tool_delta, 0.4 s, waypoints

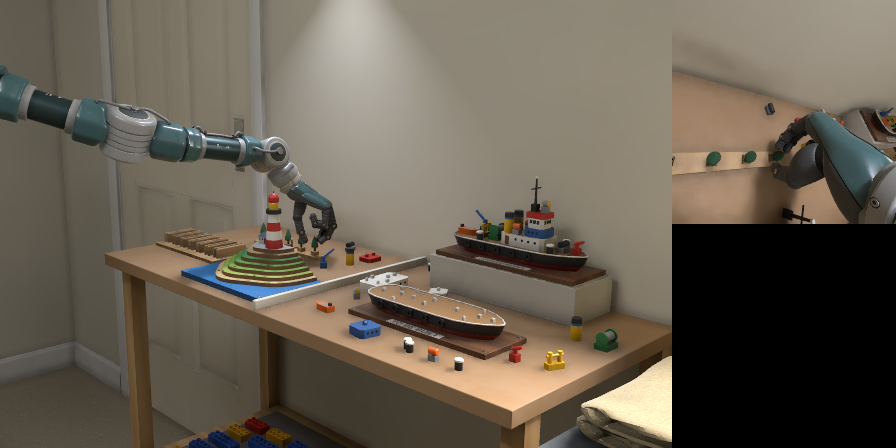R -52 429 1821, -1 100 2, 97 1 22, 21, tips 15 27 124, 23 62 126, 7 64 125, -10 40 66, -21 39 60. Base. Camera 1279, 0 21 98, 100 0 0

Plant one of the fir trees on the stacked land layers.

R500500508499500500487t500506500i500492499m500492500r500501499l500500500 B500501500
